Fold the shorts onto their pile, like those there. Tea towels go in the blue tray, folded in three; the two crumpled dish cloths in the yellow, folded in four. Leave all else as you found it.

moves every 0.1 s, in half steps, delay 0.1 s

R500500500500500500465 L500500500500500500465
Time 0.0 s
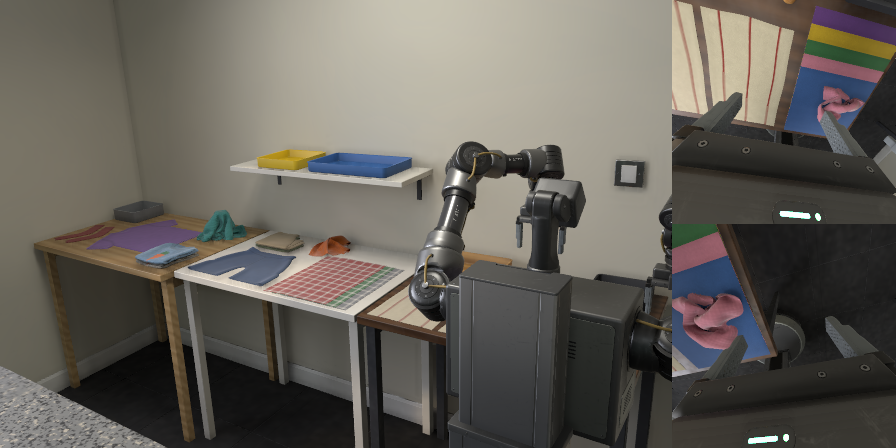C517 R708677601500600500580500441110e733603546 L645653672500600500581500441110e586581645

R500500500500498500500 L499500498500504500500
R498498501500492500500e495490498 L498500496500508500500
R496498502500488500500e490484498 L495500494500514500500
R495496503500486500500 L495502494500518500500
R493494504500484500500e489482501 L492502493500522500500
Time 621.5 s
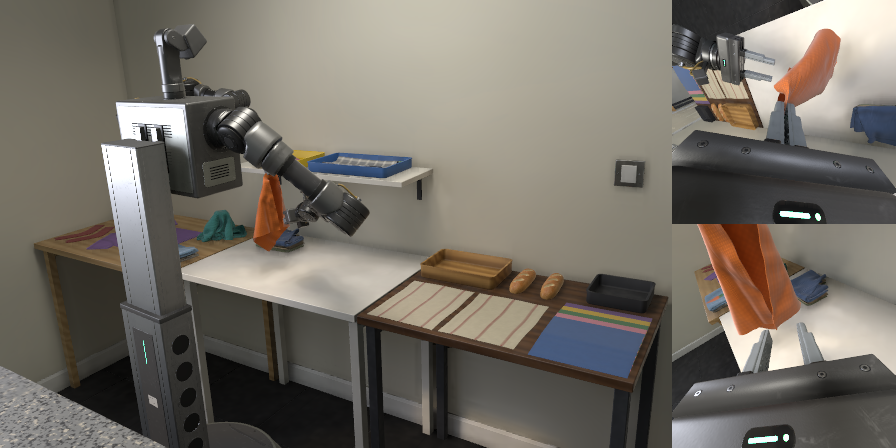C517 R453651780459540582590500545036e504616664 L435612799535590474455541580002e357537846

R496500506500506500500 L498500501500480500500
L500498500500486500500
R499500503500502500500 L500498500500492500500
hold
R498500501
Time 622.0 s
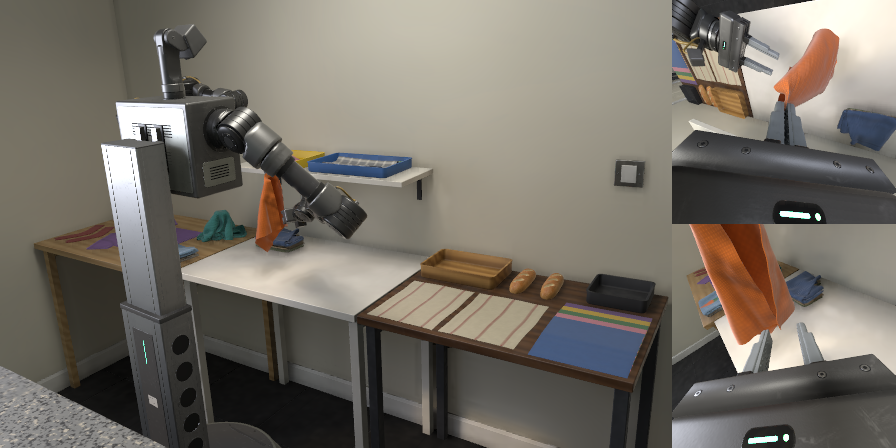C517 R453651781463540584591500540036e503618665 L435612800539590479444541572002e357536846

hold
hold
hold
hold
hold
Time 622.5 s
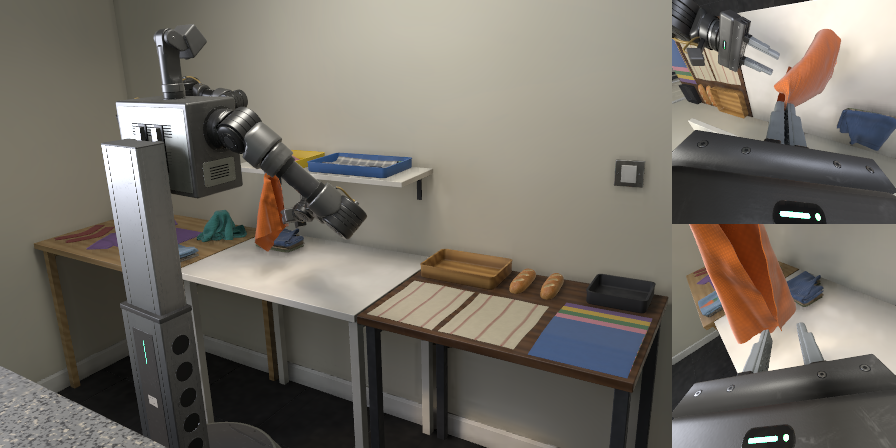C517 R452651781463540584592500540036e503618665 L435612800539590480444541572002e357536846

hold
hold
hold
hold
hold
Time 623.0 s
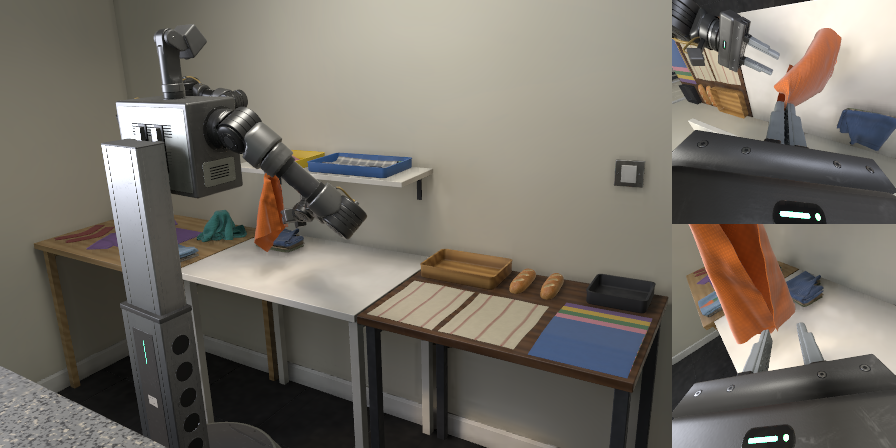C517 R453651781463540584592500540036e503618665 L435612800539590480444541572002e357536846

hold
hold
hold
hold
hold
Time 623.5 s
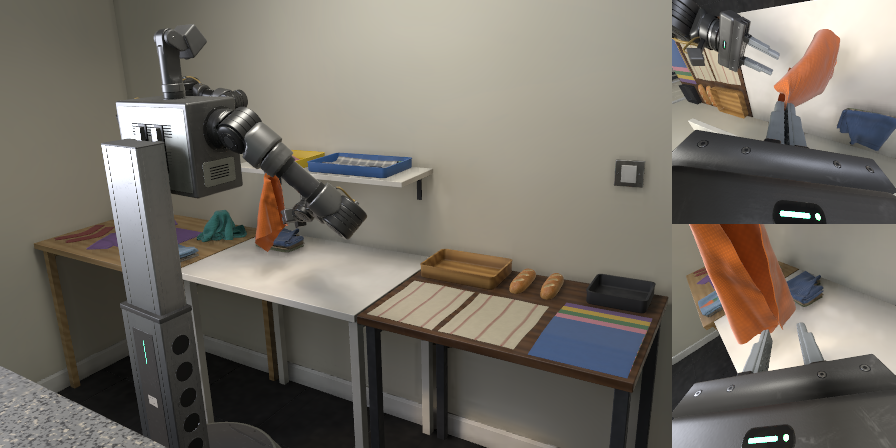C517 R453651781463540584592500540036e503618665 L435612800539590480444541572002e357536846

hold
hold
hold
hold
hold
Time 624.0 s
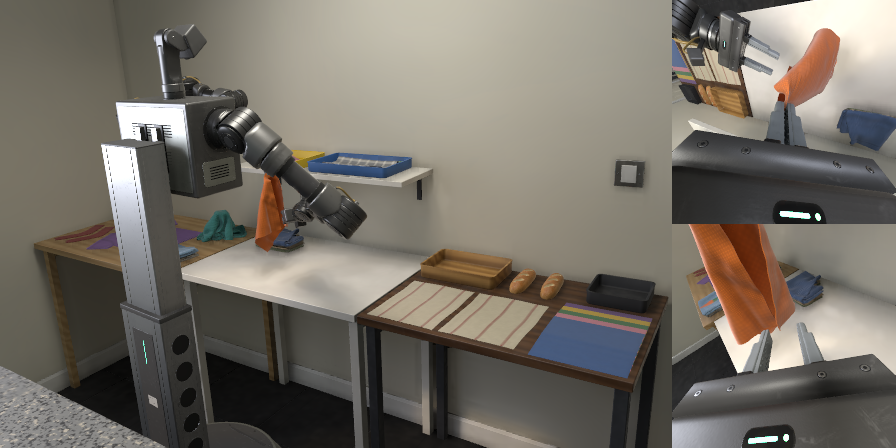C517 R453651781463540584592500540036e503618665 L435612800539590480444541572002e357536846

hold
hold
R493504504504512500495
R485510505508526503490
R479514506509532504500
R478514509508530503500 L499500498
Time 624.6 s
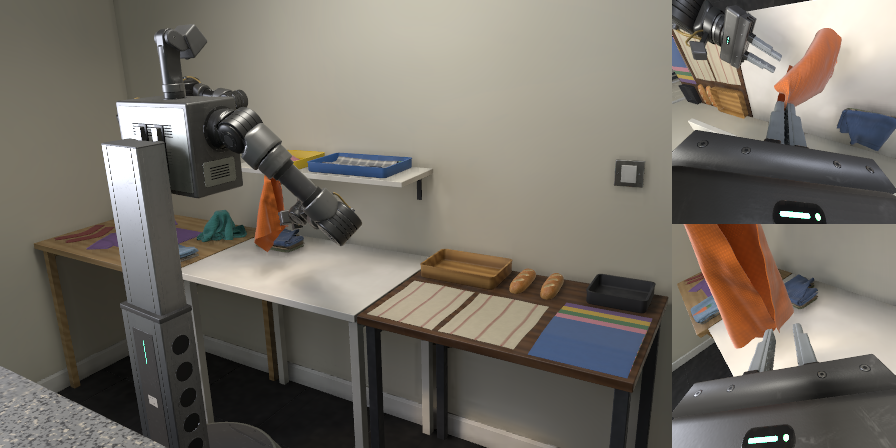C517 R451652782472537588595500531026e499622663 L435612800539590480444541572002e357536846

R482514513505518502500
R487514518
R493512521
R492510524500500500497
R497508524500500500497
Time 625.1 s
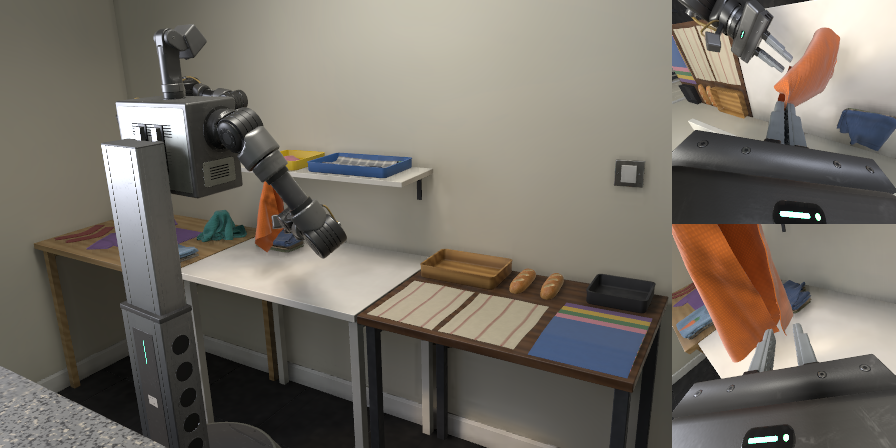C517 R447656786481534592598500520026e488631663 L435612800539590480444541572002e358536846

R497506524500500500497
R499506521
R499504516
R500502509
hold
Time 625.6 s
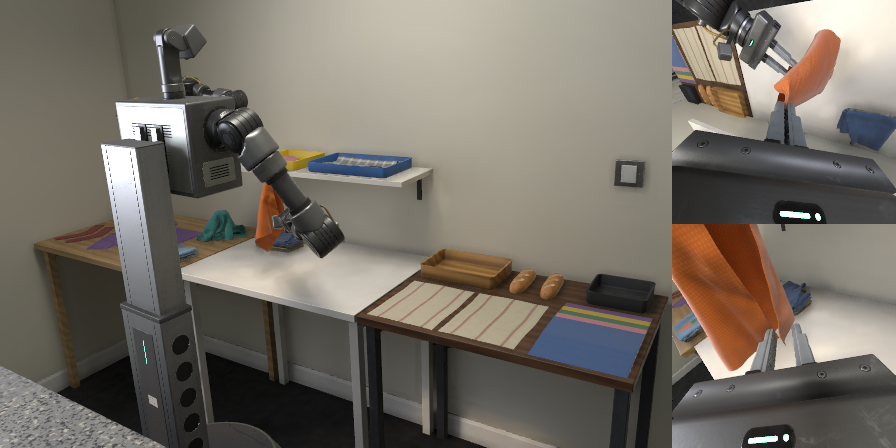C517 R447657791481534592598500520023e486632668 L435612800539590480444541572002e358536846

hold
R499500498500500500477
hold
R500500500
hold
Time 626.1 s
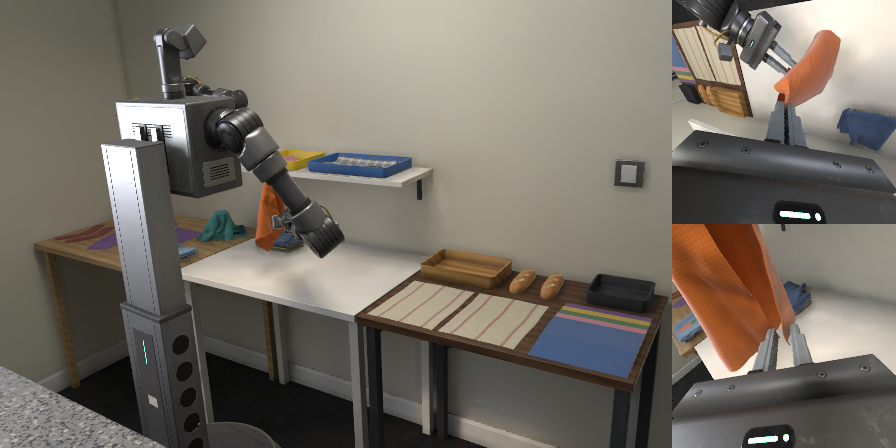C517 R447657791481534592598500520012e486633669 L435612800539590480444541572002e358536846

hold
hold
hold
hold
hold
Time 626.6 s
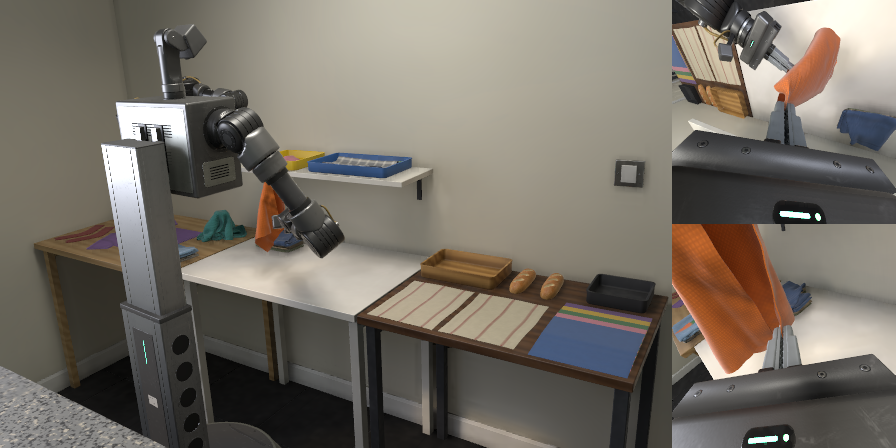C517 R447657791481534592598500520002e486633669 L435612800539590480444541572002e358536846

hold
hold
hold
hold
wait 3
R503494496495498498500 L495502503498496501500
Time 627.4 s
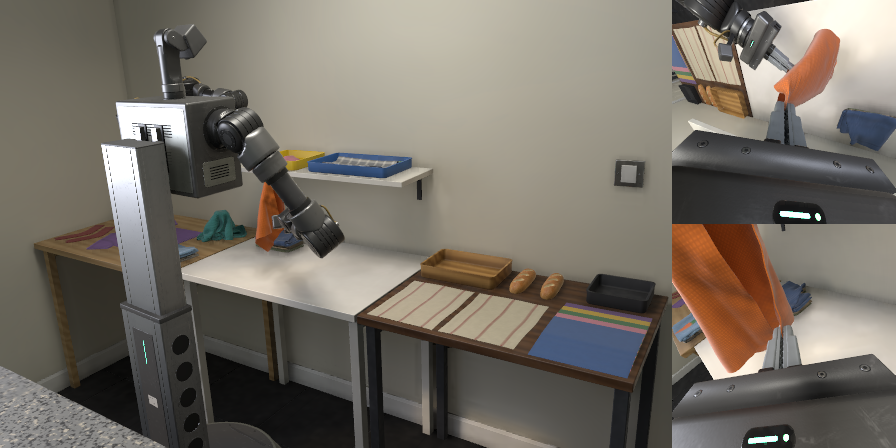C517 R447657791481534592598500520002e486633669 L435612800539590480444541572002e358536846

R505486493491494496500e535476511 L491506505496494502500
R511480490486488494500e551462517 L486512507493492504500
R512476487483486493500e558454522 L485514510490490503500
R515470486479484493500 L483516511490488503500
R512468485478482491500 L481516512490486503500
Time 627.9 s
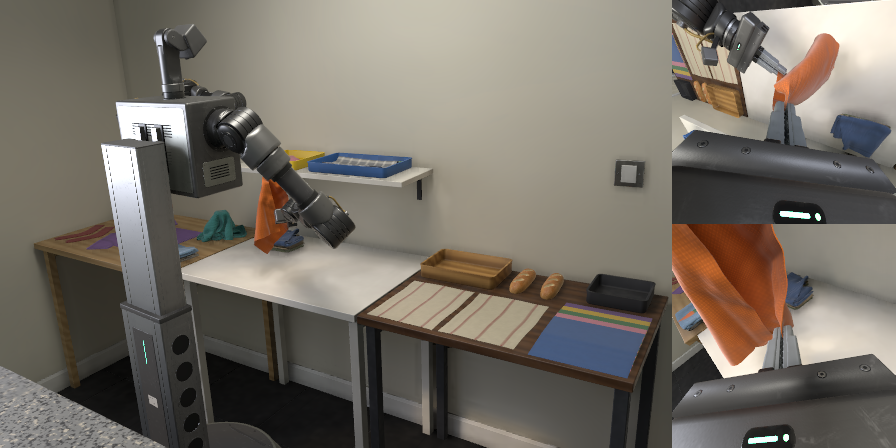C517 R449653789476544586596499528002e494627671 L433614801539589477439543566002e355538847

R514466484475480490500 L480518510488486504500
R513466482472480489500 L479518513487484502500
R513466482472480489500 L480520510487484502500
R512466483472478489500 L482520509487484505500
R508466485472478489500 L488520506487484505500
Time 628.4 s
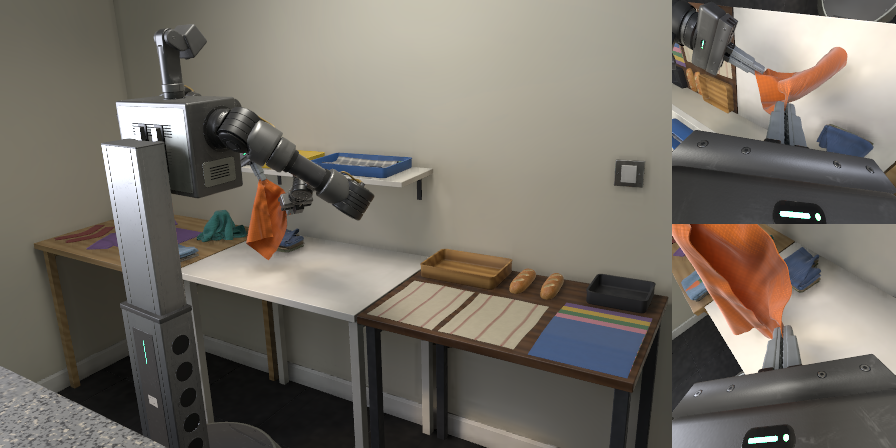C517 R452645785468563571590498543002e509610683 L428619804540588474430548553002e347543849

R505466488472480489500 L491518505486484503500
R502468490475480486500 L494520501487484502500
R499468494478478484500 L495520498487484502500
R496468496482476482500 L496522497487484502500
R496466497482476482500 L496522497487484500500
